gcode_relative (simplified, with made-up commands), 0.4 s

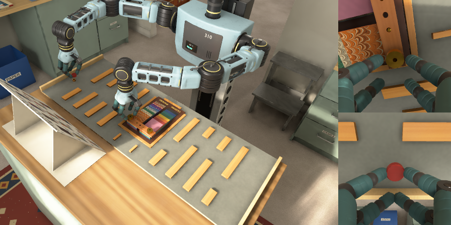R 514 -446 78, 0 -8 -100, 100 1 0, 18, tips 18 -16 131, 19 18 131, -19 6 127, -19 -7 127. L 522 -66 69, 0 0 -100, 98 -22 0, 27, tips 19 21 131, 19 -22 131, -19 -22 131, -19 22 131. Base. Camera 1045 509 862, -58 -40 -71, -62 78 6

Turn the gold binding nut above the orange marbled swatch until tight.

T1 G91 G1 X0.0 Y0.0 Z0.0 A0.0 B0.0 C0.0 S3.5
T2 G91 G1 X14.9 Y5.7 Z-0.5 A0.0 B0.2 C47.3 S27.4
